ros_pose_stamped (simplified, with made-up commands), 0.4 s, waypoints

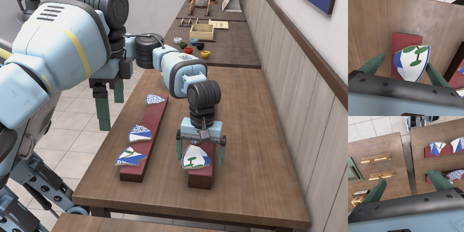R 376 -254 309, 0 0 -100, 0 100 0, 110. L 572 -69 60, 1 0 -100, -99 15 -1, 110. Base. Camera 543 -831 625, -6 87 -49, 100 7 2
right_pose: {position: {x: 0.3760, y: -0.2541, z: 0.3086}, orientation: {x: 0.000, y: 1.000, z: 0.000, w: 0.000}}
right_gripper: {position: 0.1100}
left_pose: {position: {x: 0.5724, y: -0.0690, z: 0.0599}, orientation: {x: -0.651, y: 0.759, z: -0.002, w: 0.003}}
left_gripper: {position: 0.1100}
base: {forward: 0.0000, left: 0.0000, turn_left: 0.000}

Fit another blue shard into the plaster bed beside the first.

right_pose: {position: {x: 0.3760, y: -0.2540, z: 0.3086}, orientation: {x: 0.000, y: 1.000, z: 0.000, w: 0.000}}
left_pose: {position: {x: 0.5724, y: -0.0690, z: 0.0601}, orientation: {x: -0.651, y: 0.759, z: -0.002, w: 0.003}}
left_gripper: {position: 0.0720}
